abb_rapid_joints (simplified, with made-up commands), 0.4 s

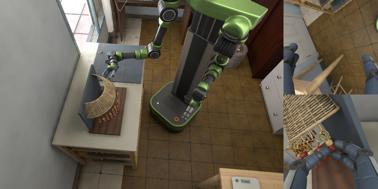R joints 41 5 84 102 -99 25, 574 -346 148, 92 38 -10, 30 -84 -45, 4, tips 0 -10 144, 12 15 147, -12 8 145. L joints 8 -34 134 0 -108 0, 300 252 22, 52 7 -85, -84 -11 -53, 126, tips 0 75 145, 12 -74 147, -12 -74 146. Torso joints 595. Base. Camera 974 427 1340, -36 -35 -86, -70 71 0
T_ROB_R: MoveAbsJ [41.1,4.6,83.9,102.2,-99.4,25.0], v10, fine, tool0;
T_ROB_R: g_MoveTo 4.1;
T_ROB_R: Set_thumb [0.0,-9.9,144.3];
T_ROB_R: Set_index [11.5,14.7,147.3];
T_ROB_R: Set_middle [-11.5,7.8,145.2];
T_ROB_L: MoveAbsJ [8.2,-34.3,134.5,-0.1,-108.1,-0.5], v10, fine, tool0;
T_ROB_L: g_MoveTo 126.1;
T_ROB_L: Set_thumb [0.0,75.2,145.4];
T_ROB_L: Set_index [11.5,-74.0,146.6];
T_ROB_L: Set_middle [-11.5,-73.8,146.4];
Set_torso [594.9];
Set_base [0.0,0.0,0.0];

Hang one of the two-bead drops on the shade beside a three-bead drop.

T_ROB_R: MoveAbsJ [40.8,4.8,83.1,102.0,-99.2,24.4], v20, fine, tool0;
T_ROB_R: g_MoveTo 0.0;
T_ROB_R: Set_thumb [0.0,-6.9,143.4];
T_ROB_R: Set_index [11.5,10.2,145.5];
T_ROB_R: Set_middle [-11.5,7.9,145.1];
Set_base [0.1,0.0,0.0];
